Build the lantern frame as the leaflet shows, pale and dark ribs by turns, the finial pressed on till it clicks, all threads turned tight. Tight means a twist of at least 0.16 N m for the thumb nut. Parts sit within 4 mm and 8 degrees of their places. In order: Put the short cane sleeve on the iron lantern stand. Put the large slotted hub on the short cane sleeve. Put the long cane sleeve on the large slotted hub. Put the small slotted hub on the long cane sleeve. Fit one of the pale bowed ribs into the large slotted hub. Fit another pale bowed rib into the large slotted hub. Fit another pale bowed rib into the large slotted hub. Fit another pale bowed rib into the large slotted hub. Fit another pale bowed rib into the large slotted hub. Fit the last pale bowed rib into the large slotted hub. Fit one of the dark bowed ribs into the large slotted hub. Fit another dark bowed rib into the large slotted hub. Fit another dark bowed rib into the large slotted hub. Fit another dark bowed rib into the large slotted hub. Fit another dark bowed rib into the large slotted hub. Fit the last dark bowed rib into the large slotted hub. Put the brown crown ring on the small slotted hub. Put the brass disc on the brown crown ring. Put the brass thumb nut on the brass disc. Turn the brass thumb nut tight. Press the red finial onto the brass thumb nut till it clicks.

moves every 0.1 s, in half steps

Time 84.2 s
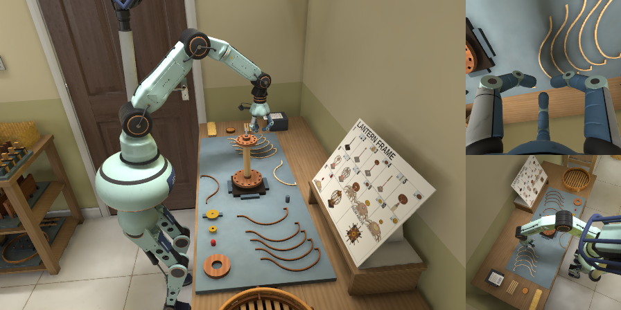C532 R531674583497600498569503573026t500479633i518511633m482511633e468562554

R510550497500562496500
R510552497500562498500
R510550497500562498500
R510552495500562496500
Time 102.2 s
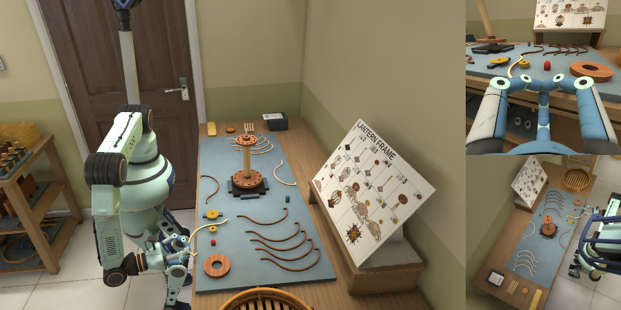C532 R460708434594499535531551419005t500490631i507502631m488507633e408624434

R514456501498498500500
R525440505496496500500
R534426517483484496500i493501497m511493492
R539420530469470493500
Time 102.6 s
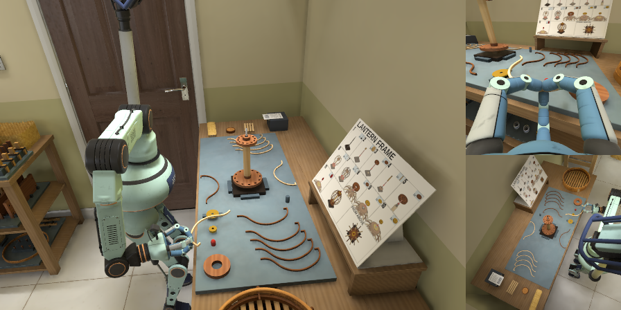C532 R464697435593500537532548418004t500490631i507502631m488507633e413611435

R542418538461462490500
R544416540456458487500
R542420540456456485500i493502497
R540422540456456485500
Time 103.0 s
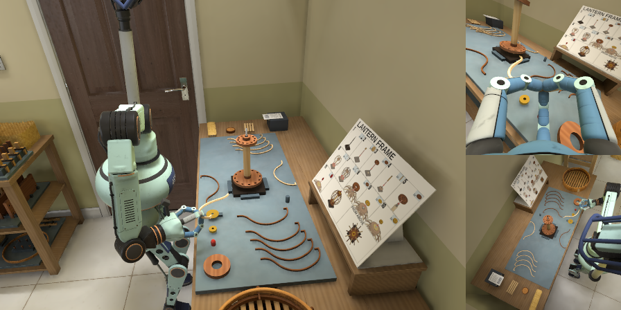C532 R474678445577510563562515423004t500490631i507502631m488507633e425592443

R540426538458456482500
R540426536458454480500
R538428536458454480500
R538430536460456480500i493503497m511492491
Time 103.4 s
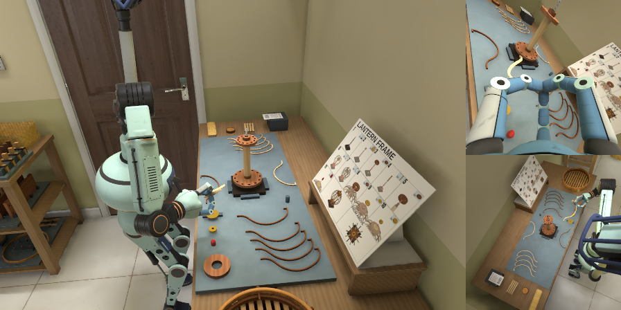C532 R480664452557522579582487444004t500491631i507502631m488507633e435577454

R538428536460456480500
R538428536461454478500
R536430536461454478500
R536434536463454476500
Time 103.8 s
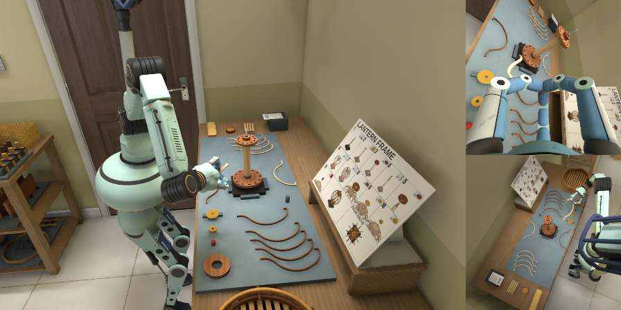C532 R489647461531543585590459487004t500491631i507503631m488507633e442563469

R538438536465452476500
R540444538467450477500
R543454542470448479500
R545466545474448479500
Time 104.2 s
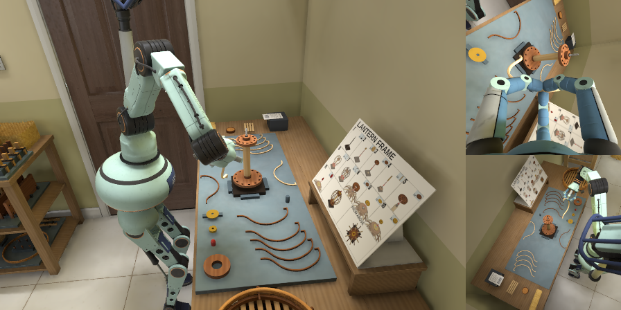C532 R497635470509560579578446532004t500491631i507503631m488507633e446556482

R550478551478444480500
R552490555480444482500
R556504558482442484500
R559516562486440485500
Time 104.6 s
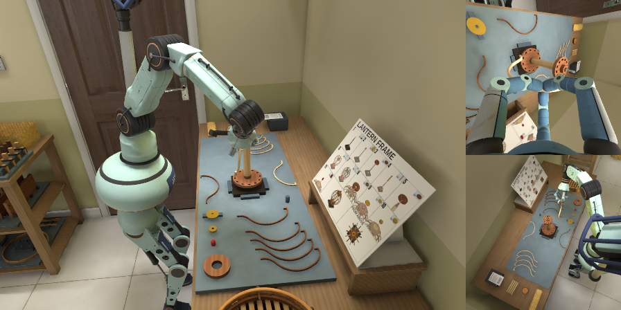C532 R507633481487572568548445568004t500491631i507503631m488507633e454555492

R561524564488440485500
R561528566488440485500i493503498m512493490
R561530566491440487500
R563530566491438487500
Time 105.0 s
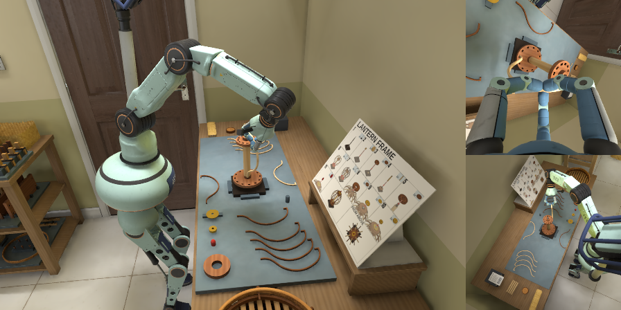C532 R520639495467580550506448585004t500491631i507503631m488507632e467562501

R561530566491442487500
R557528564493446487500
R546524551495456488500
R530516533495470492500
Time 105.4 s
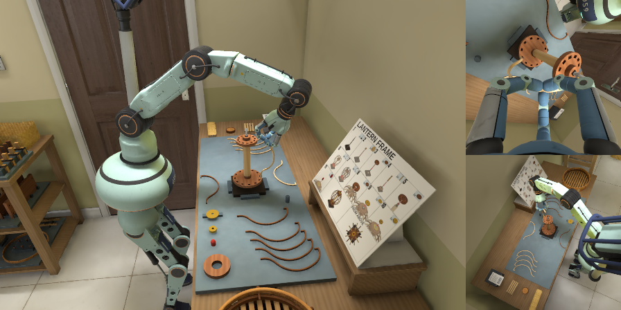C532 R532646508457585530467454583004t500491631i507503631m488507632e477569510

R516508518498484496500
R507504507500494498500
hold
hold
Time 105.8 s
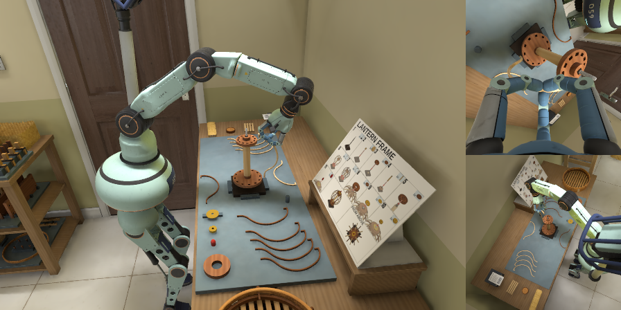C532 R534647510457586526460456580004t500491631i507503631m488507632e478571513

hold
R491504507500496500500
R481512512500492502500
R479516512498492502500
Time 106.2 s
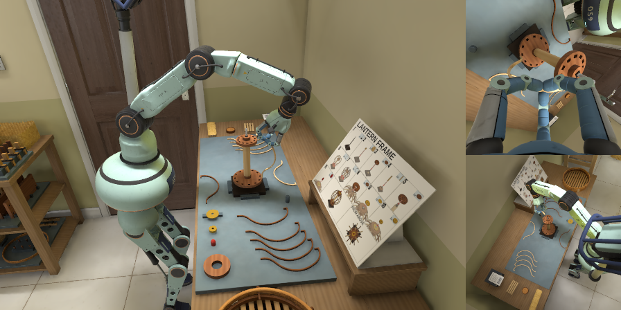C532 R531648512455586524457456579004t500491631i507503631m488507632e478570514

R485516508
R492510503500498500500
R498506500
R500502500
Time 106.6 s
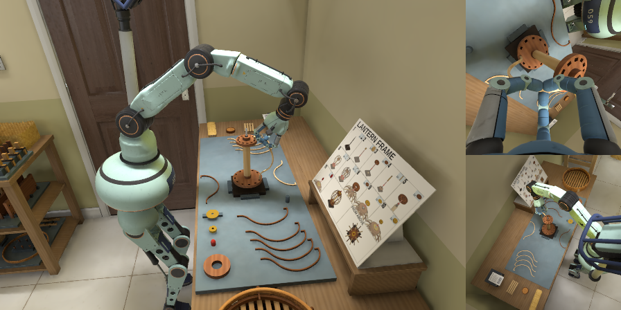C532 R530651512455586523456456578004t500491631i507503631m488507632e477569515

hold
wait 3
R500500500500496502500
R498502502500494502500
hold
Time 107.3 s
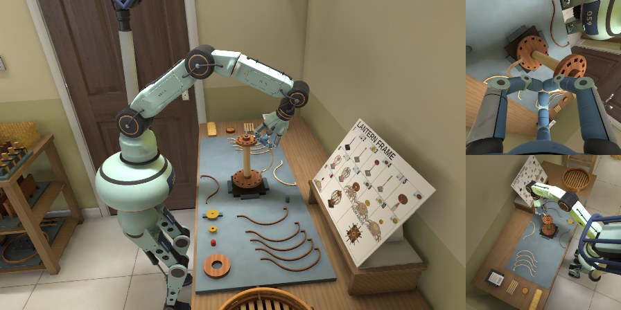C532 R529651512454586523455455577004t500491631i507503631m488507632e477569515

hold
hold
R500502500
R500504500
R500506500
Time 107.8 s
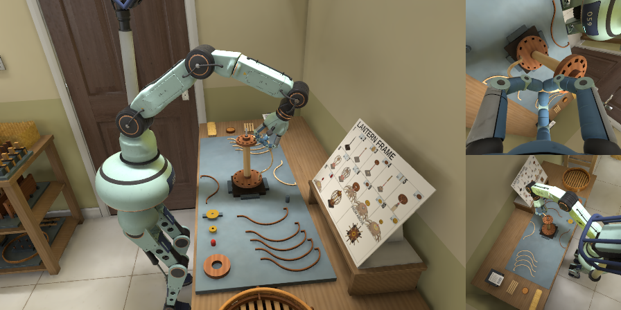C532 R529651513453586522454455577004t500491631i507503631m488507632e477569515

R500508500
R500508500
hold
R500502500
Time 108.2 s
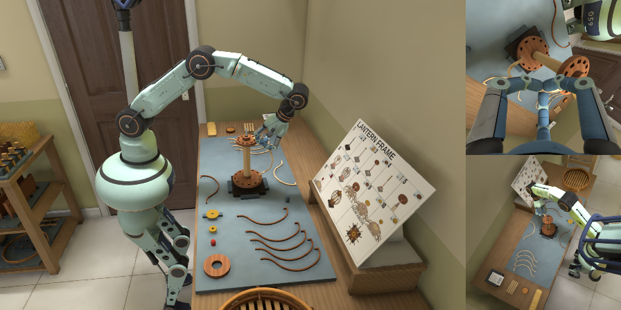C532 R529653513453586522454455577004t500491631i507503631m488507632e478570515

hold
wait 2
R500504500
R500508500
R502508500500502500500
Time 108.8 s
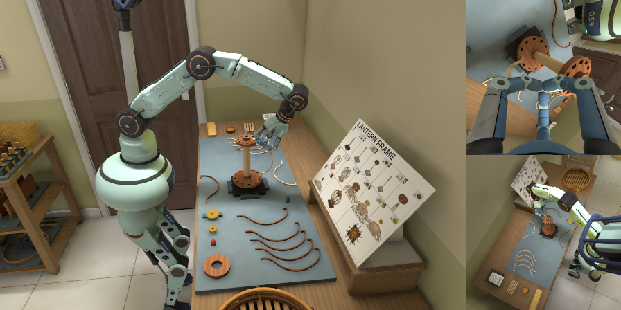C532 R529654513453586522455455577004t500491631i507503631m488507632e478570515

R502506500t500503498i496501499m510495493
R500504500t500501500i498501500m504498498
Rt500499500i501501500m499500500
R500500500t500497500i503502500m497501500
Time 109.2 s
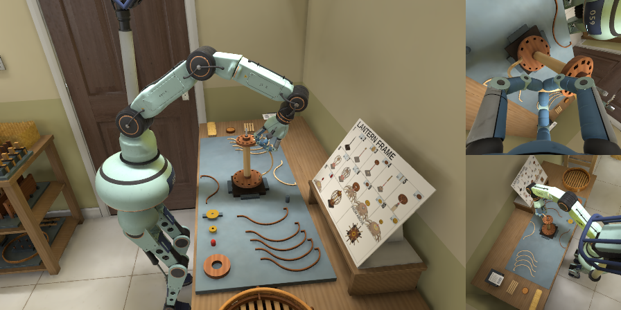C532 R529654513454586523455455577007t500490632i508503632m487508633e478570515

Rt500495499i504503499m496502499
Rt500491500i509507500m494503499
Rt500492501i508506501m495503500
Rt500495501m499501500
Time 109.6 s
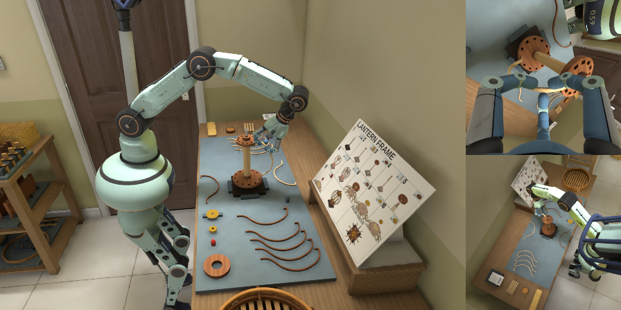C532 R529654513454586523455455577023t500481632i516509632m481511632e478570515

Ri502502501
Rt500500501
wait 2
R511488493m501499501
R523474490498502500500t500499500i501500501m500500501
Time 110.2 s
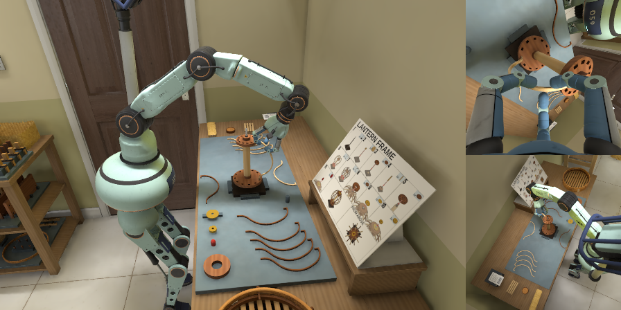C532 R530654512454586523455455577024t500480633i517510632m483510632e479571514

R531470491494508501500
R534472498488518501500i501500500
R530482515478534500500m499500500
R523494532470546499500
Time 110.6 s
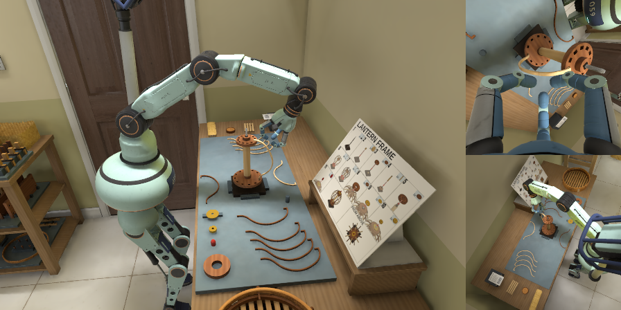C532 R537648512456588521467463587024t500480633i518510633m483510633e481574515

R520500540468552497500
R520500540467556495500
R520502538471558495500
R522504534473558495500
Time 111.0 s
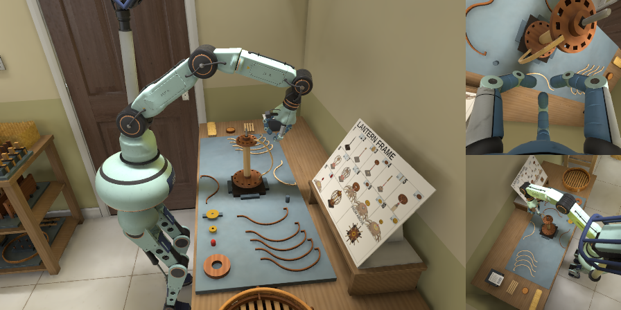C532 R542648521466593515506486599025t500480633i518510632m482510633e479570521

R517508530476558497500
R515514527476562497500
R512520521477562496500
R510528515480562498500
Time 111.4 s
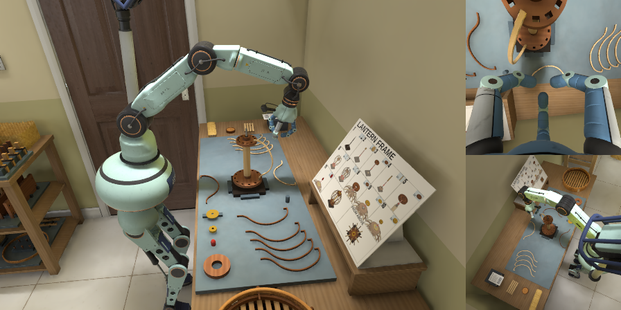C532 R545651526473596511544501590025t500480633i518510632m482510633e478568524

R505534510482562500500
R503538508482562500500
R501538506482562500500
R503540506484562500500
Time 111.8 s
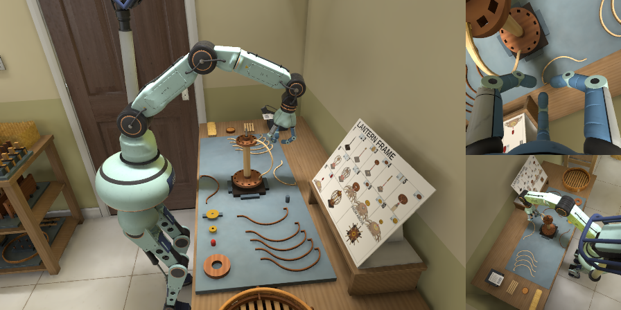C532 R546659528479597508582513555025t500480633i518510632m482510633e478568526

R502540504484562500500
R502540504484562500500
R503540506486564497500
R501540506488564497500
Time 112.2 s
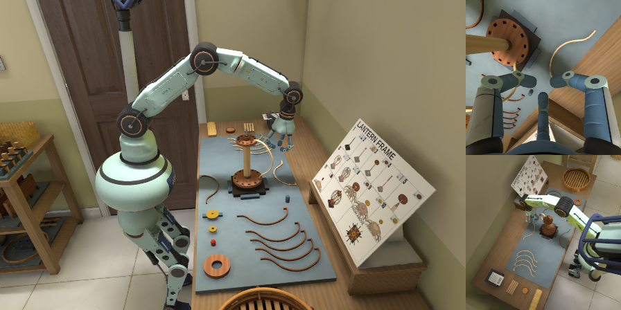C532 R547668529483598506598517510025t500480633i518510632m482510633e479569527

R503540506488564497500
R503542506488562497500
R503542506487564495500
R502540504489564495500
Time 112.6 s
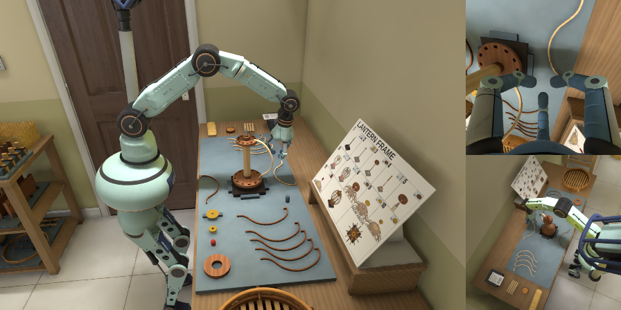C532 R548676530486599504593514467025t500480633i518510632m482510633e480571528

R502538504491562495500
R503540506491564495500
R503542506491564495500
R501542506491564495500
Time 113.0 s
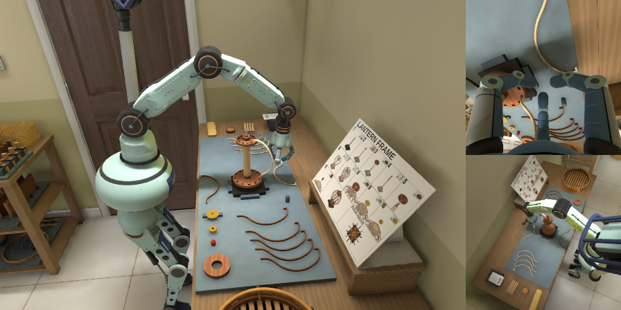C532 R548686531492600502563507423025t500480633i518510632m482510633e482574529

R501540506493564495500
R503540506495564494500
R502542504495564492500
R502538504497558492500
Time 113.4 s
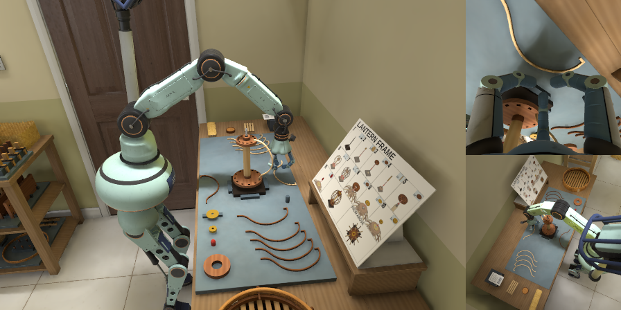C532 R549695532497600500520501402025t500480633i518510632m482510633e484577530

R500528504497546494500
R500520502498534496500
R500512502500518498500
R500506502500508498500
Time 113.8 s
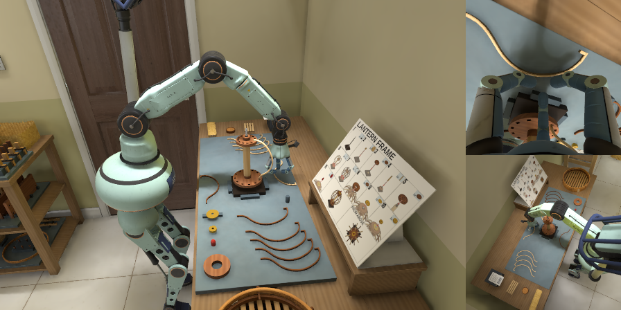C532 R549700533499600500494500400025t500480633i518510632m482510633e485578531

hold
R500500500500500500500
hold
hold
R500516500
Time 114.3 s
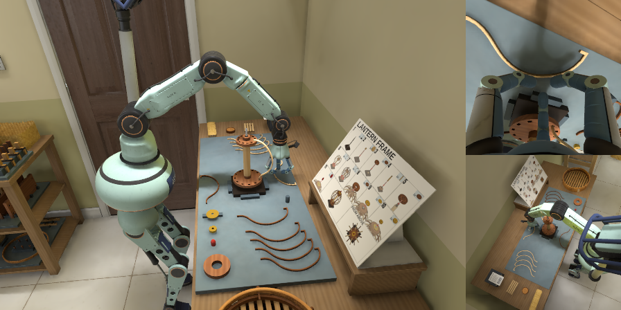C532 R549701533500600500493500400025t500480633i518510632m482510633e485578531

R500534502
R500540502
R502536500
R502530500
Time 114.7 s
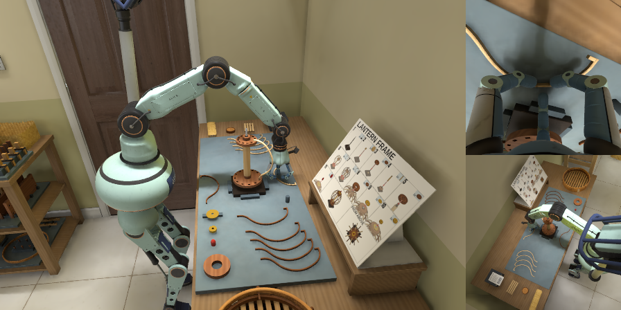C532 R549709533500600500493500400025t500480633i518510632m482510633e487583531

R500524500
R498514500
hold
hold
Rt500505500i496498500m504498500
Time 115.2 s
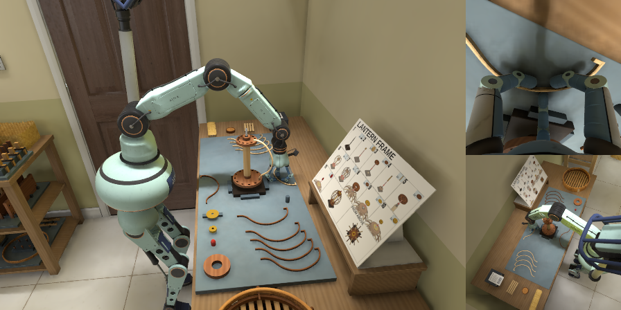C532 R549711533500600500493500400025t500480633i518510632m482510633e488585531

hold
Ri496498500m504498500
Rt500504500i496498500m504498500
Rt500504500i496498500m504498500
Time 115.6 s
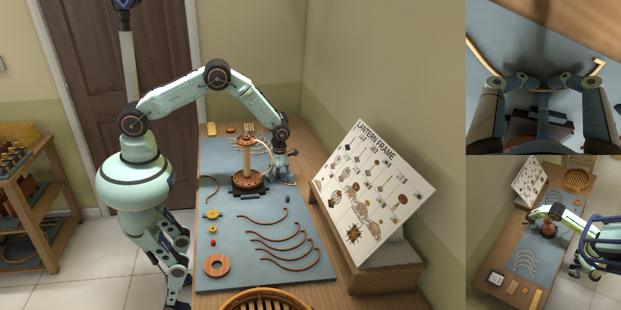C532 R549711533500600500493500400015t500485632i514508632m486508632e488585531

Ri496498500m504498500
Rt500504500i496498500m504498500
Rt500504500i496498500m499500500
Rt500504500i495498500m499500500
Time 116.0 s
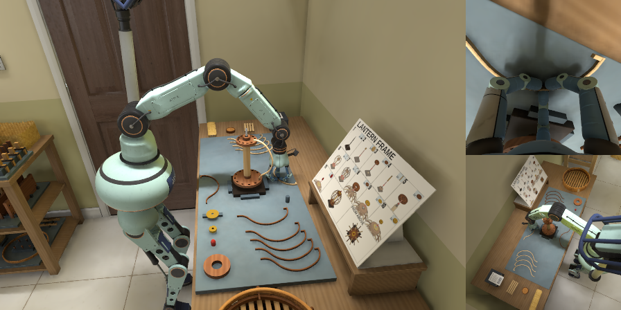C532 R549711533500600500493500400008t500489633i510506633m488507633e488585531

Rt500505500i495498500
Rt500505500i495497500
R500502500t500501499i498499499m502499499
Rt500502497i496498496m506497496
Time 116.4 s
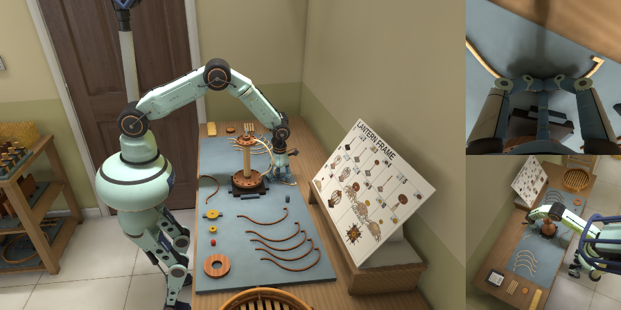C532 R549711533500600500493500400005t500493633i507504633m487507633e488585531

Rt500504495i492496493m510495494
Rt500506495i491495492m510495493
Ri491495493
Rm509495494
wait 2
R500488500
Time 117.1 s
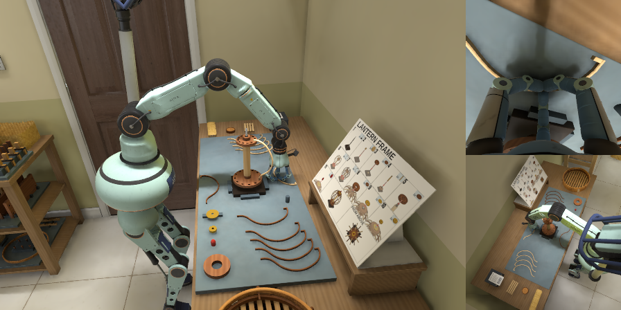C532 R549711533500600500493500400002t500493631i506503632m488507632e488586531

R500472500
R500452500
R500434500502500498500
R500416500501498494500
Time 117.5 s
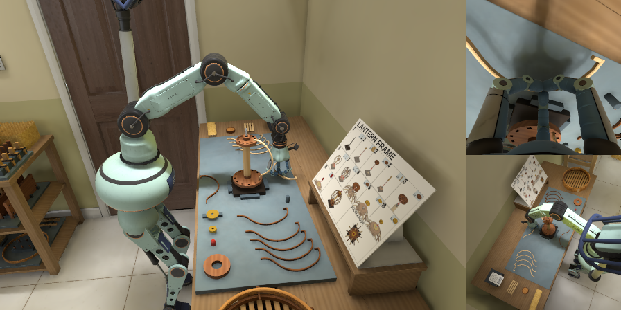C532 R549701533501600500493500400002t500493631i506503632m488507632e485579531

R498402498503496490500
R498396498503496486500
R498392498502496482500
R498394498502496482500
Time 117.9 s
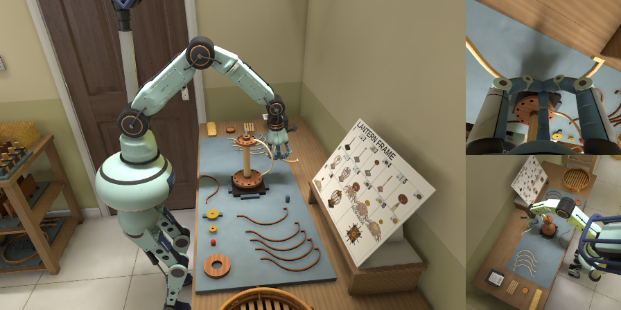C532 R549679533512599502496502400002t500493631i506503632m488507632e473563530

R498394498502496482500
R498394498502496480500
R496394498502496480500
R498396498500496480500
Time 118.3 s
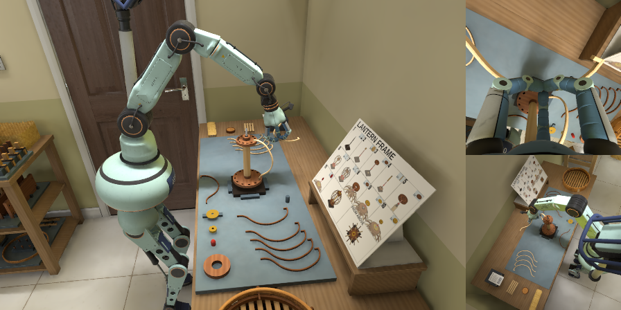C532 R549656533527596504500504400002t500493631i506503632m488507632e458549529

R497396494500496478500
R484400486500498478500
R471408471500502480500
R451432455499506486500
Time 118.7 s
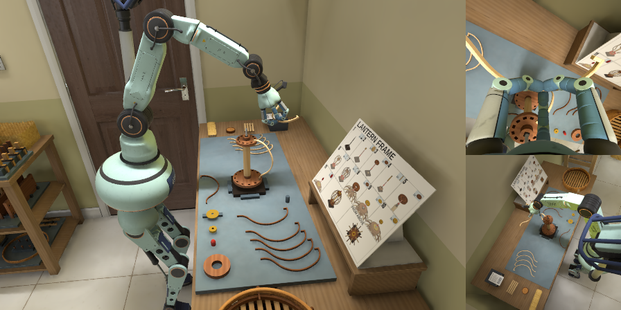C532 R547636530541591504502504400002t500493631i506503632m488507632e441539528

R435458440497508492500
R426480431498510496500
R422494428498514500500
R422500428496516500500
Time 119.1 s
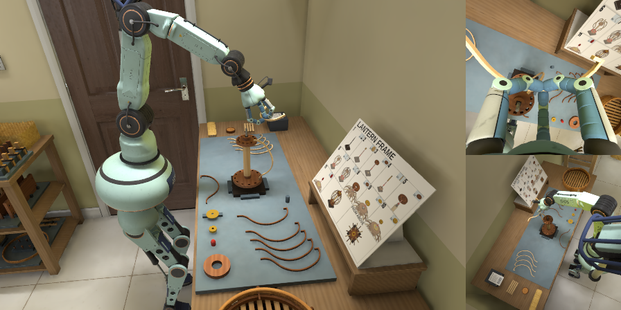C532 R531628515547588500494503400002t500493631i506503632m488507632e424534527

R422502428496518500500
R422502426496518500500
R422502426494520501500
R422502428494522501500
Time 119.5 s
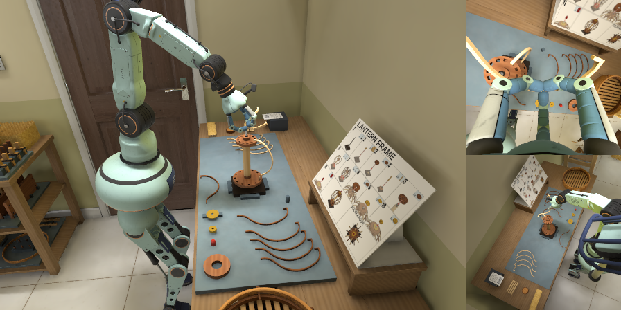C532 R514628498547588491481500402002t500493631i506503632m488507632e411532529

R426502431496520500500
R455502456496512500500
hold
R500502498498502502500
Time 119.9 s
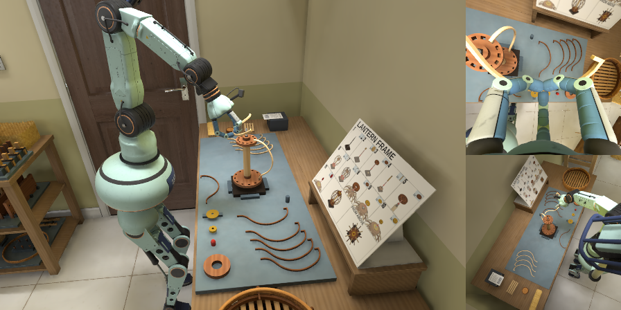C532 R504628489547587485472498404002t500493631i506503632m488507632e406532532

hold
hold
R468502467498510500500
R437504436496520498500
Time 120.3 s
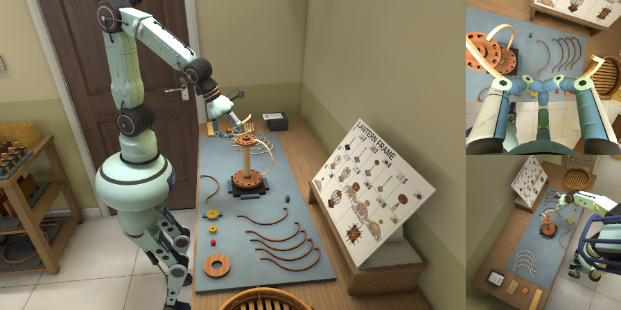C532 R502628486546587483469497405002t500493631i506503632m488507632e405532532

R426514427496524500500
R428530429498524504500
R437552438501522510500
R444570446506520515500
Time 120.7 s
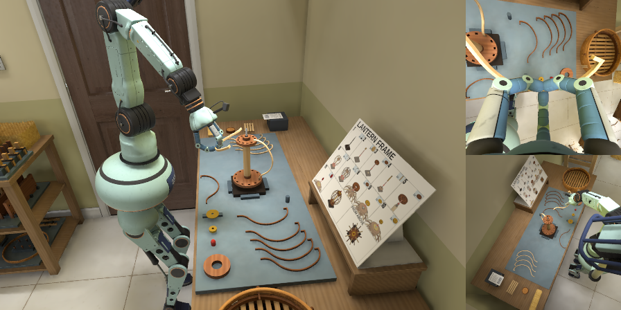C532 R487634471540588475454496412002t500493631i506503632m488507632e405532534

R453584455508516519500
R460594462512512519500
R464598466514510519500
R468596467514510519500
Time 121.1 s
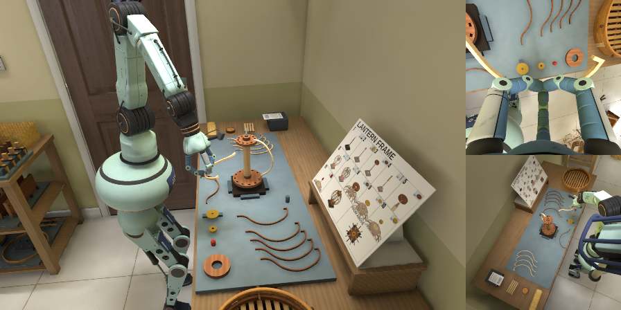C532 R477654463525595480446497416002t500493631i506503632m488507632e420534521

R468594467512510519500
R468596467512508517500
R468596467512508515500
R468596467511508513500
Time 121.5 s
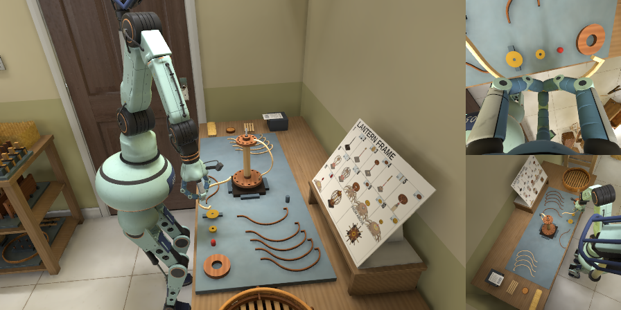C532 R470675456512599489441498420002t500493631i506503632m488507632e435541502

R469594469511508511500
R469596469511508511500
R469592469509508511500
R473584471507506509500
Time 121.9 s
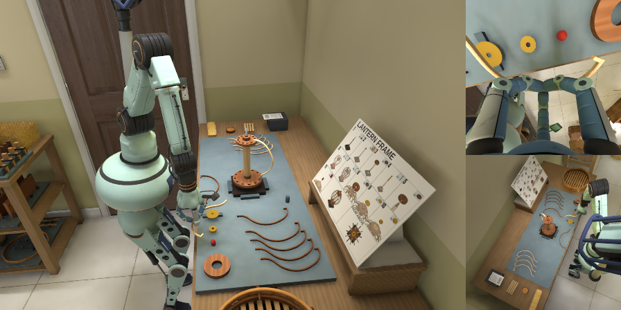C532 R463696449503600497436499423002t500493631i506503632m488507632e445554483

R478566478505504506500
R485542488502504502500
R491522493
R498508496
